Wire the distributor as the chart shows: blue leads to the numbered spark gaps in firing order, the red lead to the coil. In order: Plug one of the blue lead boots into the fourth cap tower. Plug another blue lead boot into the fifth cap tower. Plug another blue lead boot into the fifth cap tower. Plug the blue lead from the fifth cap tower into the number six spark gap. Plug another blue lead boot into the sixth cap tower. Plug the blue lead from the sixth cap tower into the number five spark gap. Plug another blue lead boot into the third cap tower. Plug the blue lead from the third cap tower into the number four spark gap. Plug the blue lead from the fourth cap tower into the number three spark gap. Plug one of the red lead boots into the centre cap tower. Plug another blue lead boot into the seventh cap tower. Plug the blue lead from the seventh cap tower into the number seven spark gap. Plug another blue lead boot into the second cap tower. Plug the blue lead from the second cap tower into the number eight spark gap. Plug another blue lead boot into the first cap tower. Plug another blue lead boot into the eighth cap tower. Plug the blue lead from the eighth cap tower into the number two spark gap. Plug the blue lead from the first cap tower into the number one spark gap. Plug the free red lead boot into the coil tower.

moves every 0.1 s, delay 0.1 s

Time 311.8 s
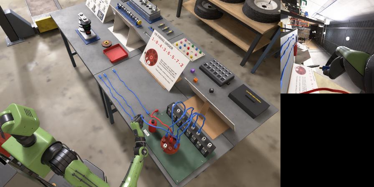C554 R503780403533512594427441533002t515535623i516560625m507545563r490542556e477778285

R516476452494475489500
R521475449492478491500
R524476447491483493500
R526478447490487495500
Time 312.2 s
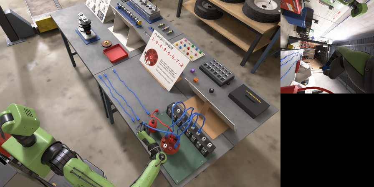C554 R508772386505517598412453512002t514536623i516560625m507545563r490542556e483761284

R528480447489492497500
R532482448489497499500
R534485451488503500500t507537479r500501500
R537488454488509500500
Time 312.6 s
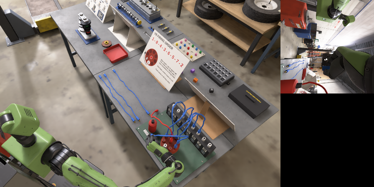C554 R519764364493532595409459507002t514536623i516560625m507545563r490542556e486746284

R540490456488514500500
R544494460488519499500
R546497465488523498500
R548498471489525497500
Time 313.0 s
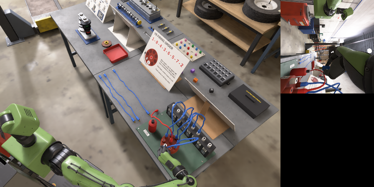C554 R539760344513550586413464534002t515536623i516561625m507545563r490543556e486736286

R546499478490525496500
R540500487491522496500
R531501494493517497500
R518501497496510498500
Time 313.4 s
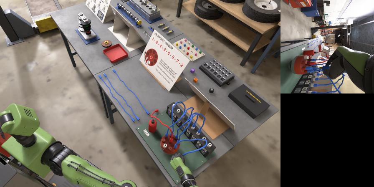C554 R557760335540559570427474564002t515536623i516561625m507545563r490543556e487732288

hold
hold
R501500500
hold
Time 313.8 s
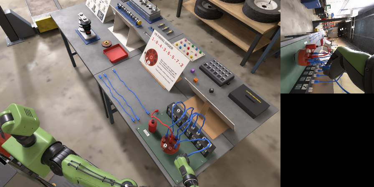C554 R560760335545560566431477569002t515536623i516561625m507545563r490543556e487732288

hold
B504500499
B514500497
B528500493
B542500490
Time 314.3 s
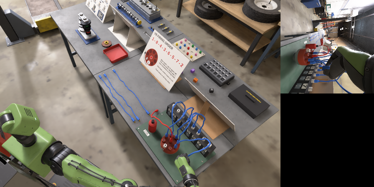C554 R561760335546560566431476569002t515536623i516561625m507545563r490543556e488732290

B553499487
B561499485
B564499485
B564499486
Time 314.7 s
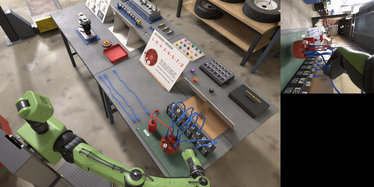C554 R572760346548560564434477571002t515536623i516561625m507545563r490543556e498732302

Rt507536480i508462478 B560499485
B552499487
R499499499 B542500490
B530500494
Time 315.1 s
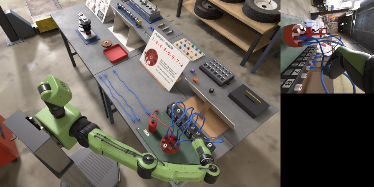C554 R587761358550560562437477574002t515536623i516561625m507545563r490543556e510732317

B515500496
hold
hold
hold
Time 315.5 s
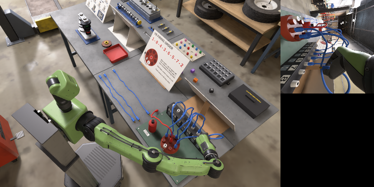C554 R592761362551560561438477575002t516536623i516561625m507545563r490543556e514732322

hold
hold
hold
hold
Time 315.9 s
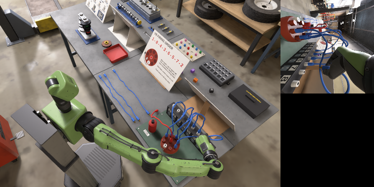C554 R591760362551560561438477575002t516536623i516561625m507545563r490543556e514732322

hold
hold
hold
hold
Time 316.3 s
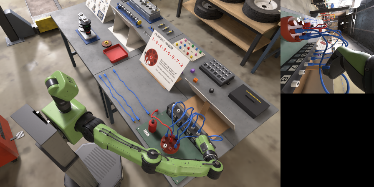C554 R591760362551560561438476575002t517536623i516560625m507545563r490543556e514732322

hold
hold
hold
R508505511496504500500t503536481
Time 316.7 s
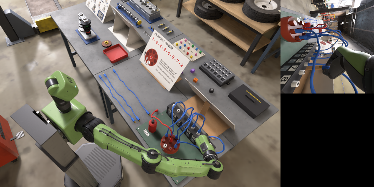C554 R591760362551560561438476575002t518536623i516560625m507545563r490543556e514732322

R516513522491508500500
R517524530489509501500
R513533531490509501500
R508536520494507501500
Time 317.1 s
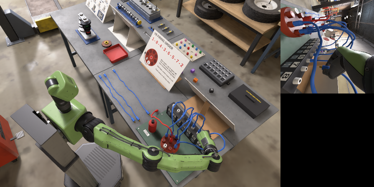C554 R596766369555566551445484582002t517536623i516560625m507545563r490543556e515729324

R503532508497505500500
R500519501
R500507500
hold
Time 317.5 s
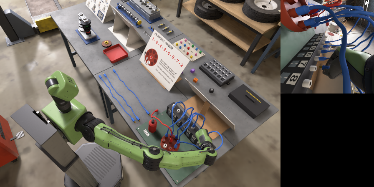C554 R598778373558569542451488586002t517536623i516561625m507545563r490543556e515731325

hold
hold
Rt502536481i508462477
hold
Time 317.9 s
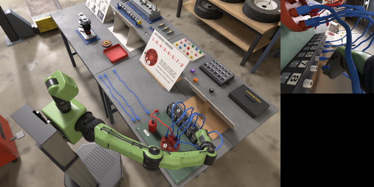C554 R598779373559569542451488586002t517536623i516561625m507545563r490543556e515731325

hold
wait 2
R501501499500501500500
R502502499500502500500
R502504499500502500500
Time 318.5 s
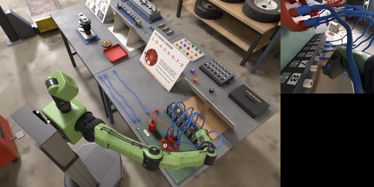C554 R598779373559569542452488587002t517536623i516561625m507545563r490543556e515731325

R501505500500502500500
R501505500
R500504500500501500500
R500504500500501500500
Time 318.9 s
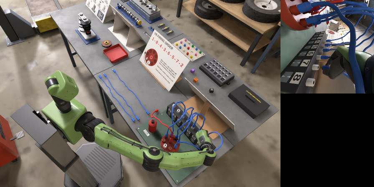C554 R599781373560569540454488588002t517536623i516561625m507545563r490543556e515732324

R500503500
R499503501
R498502501
R498502501500499500500t501536481
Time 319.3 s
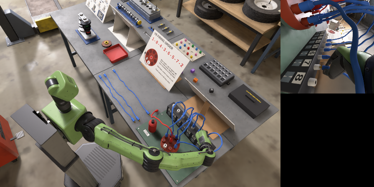C554 R599782373560569540455488588002t517536623i516561625m507545563r490543556e515733324

hold
R499501500
hold
Rt506535481i508461476
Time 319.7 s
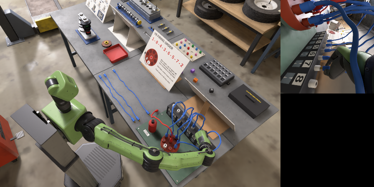C554 R599783373560569540454488588002t513536623i516561625m507545563r490543556e515733324

hold
hold
R500501499
R501502498
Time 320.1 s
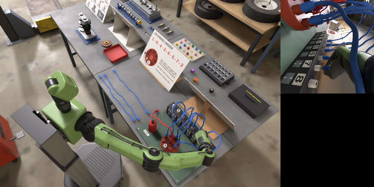C554 R599783373560569540454488588002t513536623i516561625m507545563r490543556e515733324

R501503498500501500500
R501504498
R501505498
R501505498
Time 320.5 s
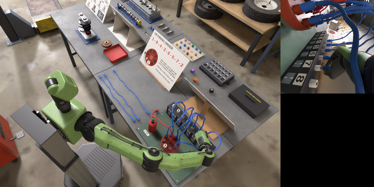C554 R599783373560569540455488588001t513536623i516561625m507545563r490543556e515733324

hold
Rt507535482
hold
hold
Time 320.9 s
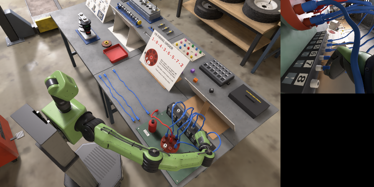C554 R599784373560569540455488588001t513536623i516561625m507545563r490543556e515734323

hold
R501504498499501500500
R502506498
R502509497500502500500
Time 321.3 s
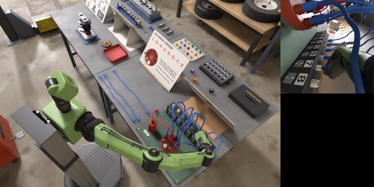C554 R599784373560569540455488589001t514537623i516561625m507545563r490543556e515734323

R502511497500502501500
R502511496500502501500
R503512496499502501500t508532483
R503512496
